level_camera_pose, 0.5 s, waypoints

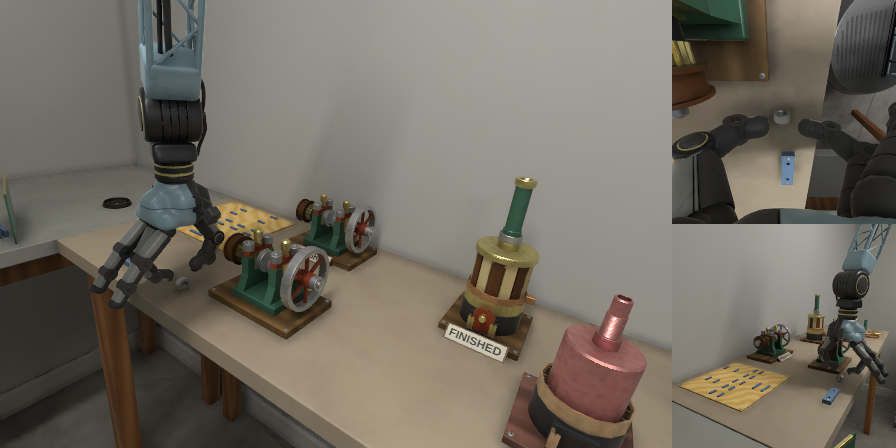R -249 356 609, 0 100 1, -61 1 -80, 33, tips 0 -30 158, 30 124 157, 0 27 160, -30 124 157. Base. Camera 1253, 3 36 93, 100 -9 0
R438589402500600501439501420033t500500500i500500500m500500500r500500500 B500500500

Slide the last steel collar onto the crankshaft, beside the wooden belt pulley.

R437595403500600501439501420028t500504500m500496500
